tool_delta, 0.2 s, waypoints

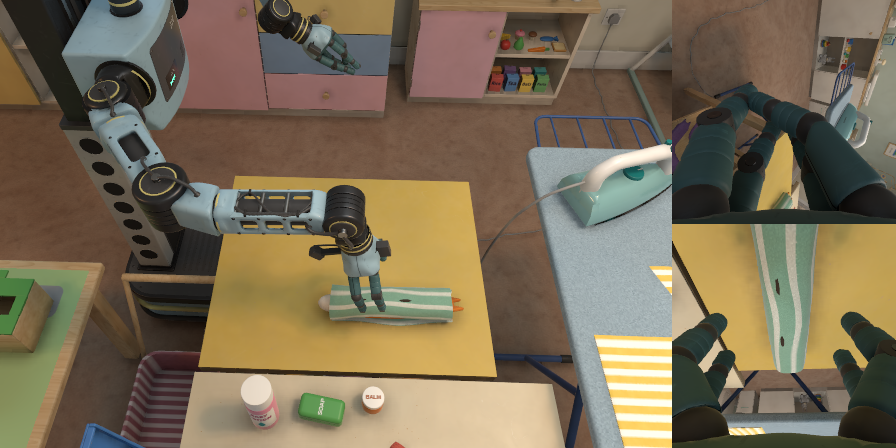R 68 888 503, 26 97 -2, 7 0 100, 92, tips 18 -54 131, 19 54 131, -19 54 131, -19 -54 131. L 35 853 1125, 82 57 -4, 57 -82 -2, 0, tips 19 -21 124, 19 -31 140, -19 -10 140, -19 10 140. Base. Camera 1795, 0 81 58, 100 0 0

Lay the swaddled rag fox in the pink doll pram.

R490506502503500496499t500500500i500500500m500500500r500500500 L500500500t500494495i500511499m500500500r500500500 B500500500
